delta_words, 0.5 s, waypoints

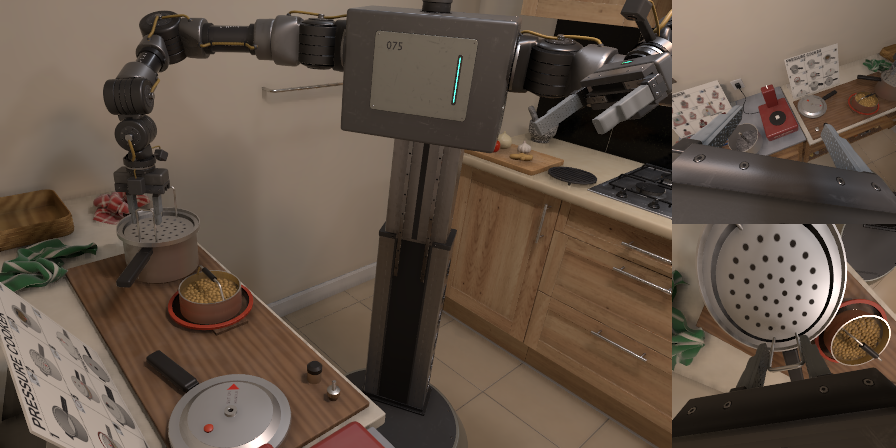R -422 549 1083, 1 100 -3, 100 -1 -3, 44. L 316 163 650, -79 51 -33, -20 30 93, 110. Base. Camera 1584, 2 45 89, 100 -5 0

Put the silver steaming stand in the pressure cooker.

R down 70 away 1 ccw 1 tipleft 1 close 10 L right 1 near 1 tipaway 0 B500500500
